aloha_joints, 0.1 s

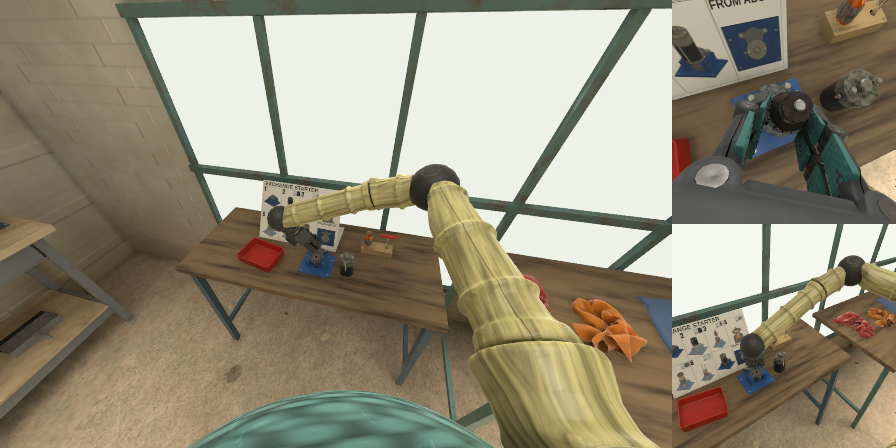R joints 94 12 66 88 -108 -87 -46, 810 25 152, 29 -41 -86, -82 -57 -1, 40. Torso joints 788. Camera 134 -8 826, 76 -8 -64, -10 -99 0
[1.646, 0.207, 1.143, 1.533, -1.880, -1.514, -0.794, 0.35, 0.788]

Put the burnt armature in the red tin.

[1.636, 0.213, 1.185, 1.517, -1.855, -1.499, -0.758, 0.27, 0.787]
